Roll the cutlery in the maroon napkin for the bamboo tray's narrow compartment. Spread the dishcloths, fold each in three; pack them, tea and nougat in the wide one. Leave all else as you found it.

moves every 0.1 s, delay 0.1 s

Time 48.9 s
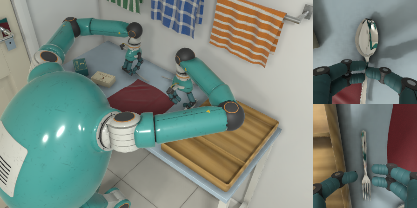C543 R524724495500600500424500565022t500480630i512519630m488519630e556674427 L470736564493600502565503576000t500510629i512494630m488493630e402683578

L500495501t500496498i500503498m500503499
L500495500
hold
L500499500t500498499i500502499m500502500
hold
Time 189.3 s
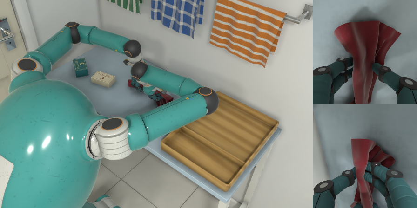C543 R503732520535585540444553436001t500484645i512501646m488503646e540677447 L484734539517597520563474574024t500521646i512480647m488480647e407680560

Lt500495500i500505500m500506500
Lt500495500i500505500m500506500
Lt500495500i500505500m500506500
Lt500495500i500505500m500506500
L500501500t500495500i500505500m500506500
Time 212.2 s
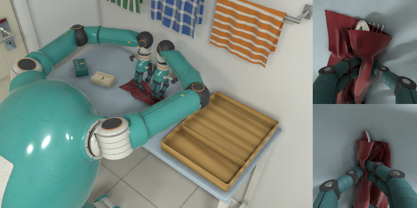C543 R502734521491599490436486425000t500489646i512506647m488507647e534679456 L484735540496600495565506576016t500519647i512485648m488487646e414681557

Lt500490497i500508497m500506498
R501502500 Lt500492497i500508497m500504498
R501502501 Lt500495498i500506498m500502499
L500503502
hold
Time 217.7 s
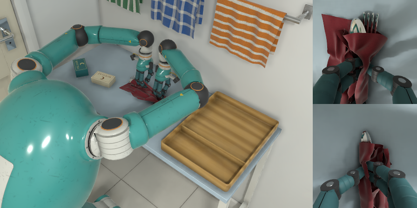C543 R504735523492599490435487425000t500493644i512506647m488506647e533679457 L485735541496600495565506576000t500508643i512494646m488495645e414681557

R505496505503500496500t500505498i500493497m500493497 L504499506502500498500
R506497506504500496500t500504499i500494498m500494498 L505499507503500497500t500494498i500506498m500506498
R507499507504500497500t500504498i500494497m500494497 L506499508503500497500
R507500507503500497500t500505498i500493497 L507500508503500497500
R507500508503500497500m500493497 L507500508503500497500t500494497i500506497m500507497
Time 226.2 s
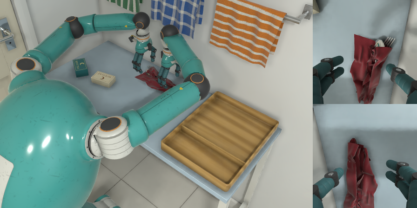C543 R514719531507600504435507424078t500452645i512547647m488547647e533669457 L486718556506599508565490576078t500548645i512453646m488453647e409672559

R502504500502500497500 L499501504503500497500
R502503500502500497500 L498501504504500497500
R501506500502501497500 L498504504504500497500
R502504501502501497500 L499502504503500497500
R502505500502500497500 L499502504503500497500
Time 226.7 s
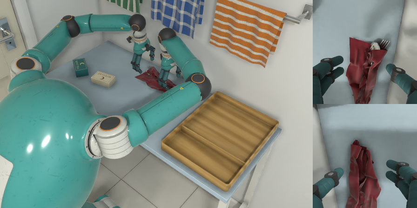C543 R515721531513599508435514425079t500452645i512547647m488547647e534669455 L485719559512598515564481575079t500548645i512453646m488453647e405672560

R502505500502500497500 L499502504503500497500
R502505501502500497500 L499503504503500497500
R502505501502500497500 L499503503503500497500
R502506501502500497500 L498503504504500498500
R502506501502500497500 L499503504504500497500
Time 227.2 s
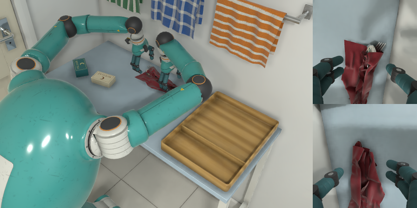C543 R517724531518598512436521426079t500452645i512547647m488547647e534670454 L485720561518596520562473573079t500548645i512453646m488453647e402673561

R501506501502500497500 L499504503503500497500
R502506502502500497500 L499504503503500497500
R502506502501500497500 L500503504503500497500
R501507502 L500504503503500498500
R501509502 L499505504502500498500
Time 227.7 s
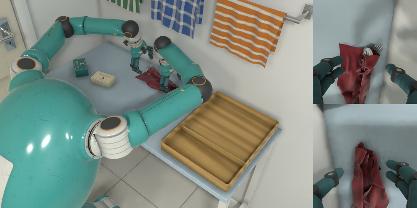C543 R518727532524596515437527427079t500452645i512547647m488547647e534671454 L485722563523594526561465571079t500548645i512453646m488453647e398674562

R503509502 L499508504501500499500
R503508503501500500500 L500510504
R503506504 L500511503
R504503504 L500512503
R504501505 L500512502
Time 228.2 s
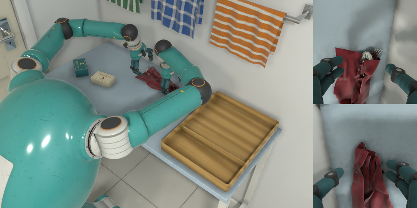C543 R519731534524596516438528427079t500452645i512547647m488547647e534674455 L484726565524593529560462571079t500548645i512453646m488453647e397676563

R504501506 L501510501
R504501505 L501507501
R504500504 L500505500
L500503500
hold
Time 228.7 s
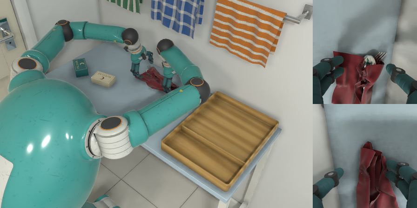C543 R521732536524596516438528427079t500452645i512547647m488547647e533674456 L485731566524593529560462571079t500548645i512453646m488453647e397679563

hold
hold
R500501500 L500500500
R501503501 L500502500
R501504501 L500503500
R501504500 L501502500
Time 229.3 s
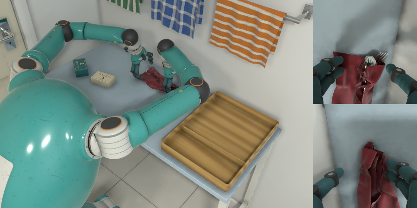C543 R522732537524596516438528427079t500452645i512547647m488547647e533674457 L485732566524593529560462571079t500548645i512453646m488453647e397679563

R501504500 L501502501
hold
R500502500 L500501500m500499500
hold
Rm500501501
Rm500502501
Li500499501
Lm500498500
hold
R500503499 Li500498500
R499502497m500503500 L501502501
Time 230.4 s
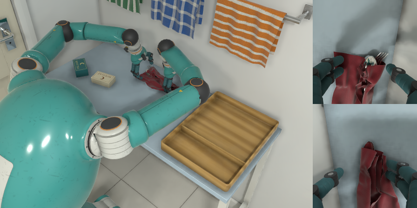C543 R521732537524596516437527427078t500451645i512547647m488546647e533675456 L485732566524593528560463571079t500548645i512453647m488452646e397679563

R498502494
R498503492m500504500
R498503490m500505500
R497503490
R497503490m500506500
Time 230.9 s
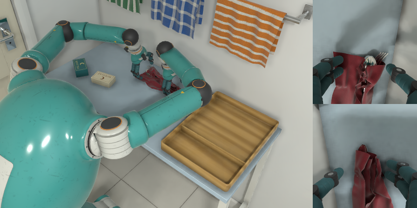C543 R520733533524596516437528427078t500451645i512547647m488545647e535675454 L485732566524593528560463571079t500548645i512452647m488452646e398679563

R497504490m500507500
R497504490 Lm500500501
R497504491m500509500
R498504492
R498504494m500510500
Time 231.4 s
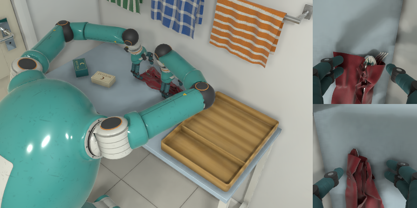C543 R519733528524596516437528427077t500451645i512547647m488544646e537675451 L485732566524593528560463571079t500548645i512452647m488452647e398679563

R499504496m500511500
R499504497
Rm500512500
Rm500513500
Lm500499500
Rm500513500
Rm500514500
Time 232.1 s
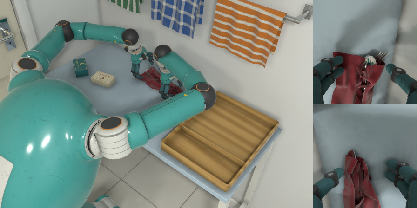C543 R518733527524596516437528427078t500451645i512547647m488546647e538674450 L485732566524593528560463571079t500548645i512452647m488452647e398679563

hold
Rm500514499 Lm500500499
Rm500514499
Rm500514499
Rm500514499
hold
R500505499 Li500498500m500500501
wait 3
Rm500512500
R500504499
R500501500
R500498501 Lm500499500
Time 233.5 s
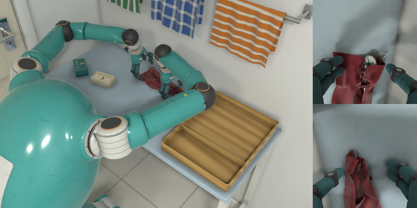C543 R518732527523596516437527427080t500451645i512547647m488550647e538674450 L485732566524593528560463571079t500548645i512452647m488453647e398679563

R500494503m500508499
R501491505m500502499
R502490507m500492500
R503493507m500490500
R503495508m500491500
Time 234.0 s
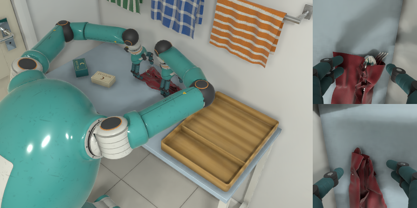C543 R519728530524596516438528427083t500452645i512547647m488555646e537673451 L485732566524593528560463571079t500548645i512452646m488453647e398679563

R504496509
R505496510
R505497511 Li500499500
R505500510
R505503508
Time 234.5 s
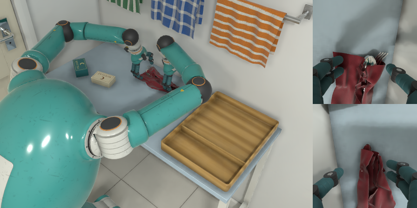C543 R521726535524596515438527427079t500451645i512547647m488548646e534672455 L485732566524593528560463571079t500548645i512452646m488453647e398679563

R503508505
R501510503
R501510501
R501509500 Lm500499499
R500507500
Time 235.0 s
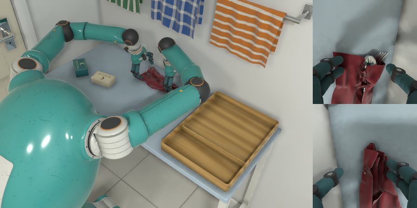C543 R522731537524596516438528427079t500451645i512547647m488548646e533674456 L485732566524593528560463571079t500548645i512452646m488453647e398679563

R500505501
hold
Lm500500501
hold
Rm500499501
Li500499501
hold
R500501500500499501500
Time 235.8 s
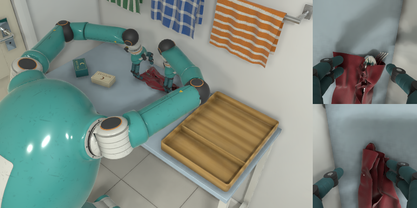C543 R522732537524596516438528427079t500451645i512547647m488548647e533675456 L485732566524593528560463571079t500548645i512452647m488452647e398679563

hold
R501502500501500501500
Rm500500499 Li500499500
hold
R500502501
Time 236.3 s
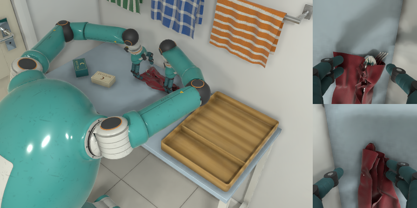C543 R522732537522596517438527427079t500451645i512547647m488547647e534675456 L485732566524593528560463571079t500548645i512452647m488452647e398679563

hold
hold
Rm500501501
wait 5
Rm500502500
hold
R500502500 Lm500500499
R499502498
R498502495
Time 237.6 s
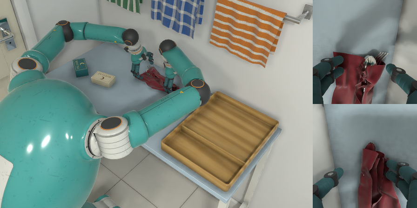C543 R522733537522596517438527427079t500451645i512547647m488547646e534676456 L485732566524593528560463571079t500548645i512452647m488453646e398679563

R497502493m500502501 Lm500500501
R497502492m500503501 Li500499500m500500501
R496502492
R496503491
R496503491m500505500
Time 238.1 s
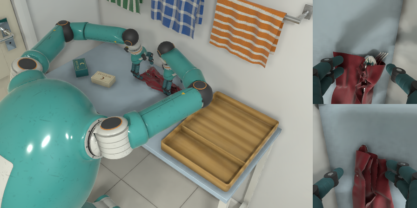C543 R520732533522596517438527427078t500451645i512547647m488546647e535675453 L485732566524593528560463571079t500548645i512452647m488453647e398679563

R496503491
R496503491m500506500
R497503491
R497503492m500506500
R497503493m500507499 Li500498500m500499500
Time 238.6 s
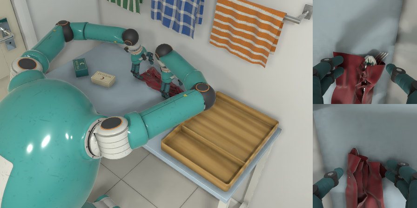C543 R518733529522596517437527427078t500451645i512547647m488546647e537675451 L485732566524593528560463571079t500548645i512453647m488453647e398679563

R498502494
R499502496
R499502498
hold
hold
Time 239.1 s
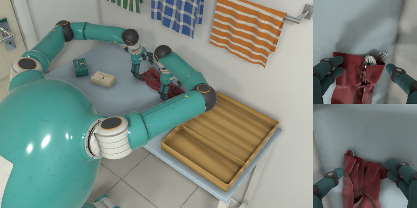C543 R517733526522596517437527427080t500451645i512547647m488549646e538675449 L485732566524593528560463571079t500548645i512452647m488452647e398679563

Rm500504501
R499502499 L499502499
R498502497m500503501 L497502497
R497503494 L495502495
R496503493 L494502493
R496503492 L494503493
R496503492 L493504493
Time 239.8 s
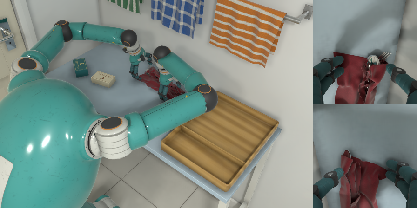C543 R516732525522596517437527427079t500451645i512547647m488547647e539675448 L483732564524593528560462570078t500548645i512453647m488453647e396679563

R496503492m500505500 L493505492
R496504492 L493505492m500497500
R496504491 L492505492i500495500m500495500
R495504491 L492505492i500494500
R495504492m500507500 L492506492i500493500m500494500
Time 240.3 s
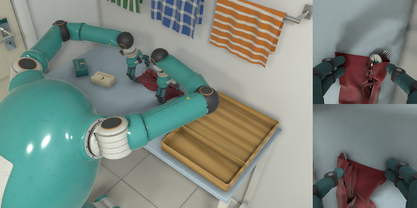C543 R514733520522596517437527427078t500451645i512547647m488546647e540675446 L480732560525593529560462570076t500549645i512455646m488455646e394680563

R496504492m500508500 L492506492m500493500
R496504492m500509500 L492506492i500492500
R495504491 L492506492i500491500m500492500
R495504491m500510500 L492506492m500491500
R495504492 L492507492i500490500
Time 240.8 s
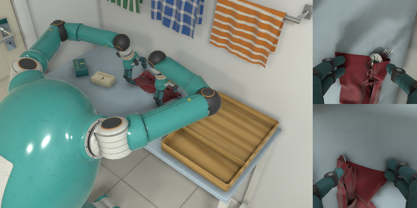C543 R512733516522596517437527427078t500451645i512547647m488545647e541675444 L476732556525593529560462570076t500549645i512455646m488456646e392679564

R495504492m500511499 L492507491i500490500m500490500
R495504492 L492507491i500489500
R494504492m500512499 L492507491m500489500
R494504493 L491507491i500488500
R495504493 L491507492i500488500m500488500
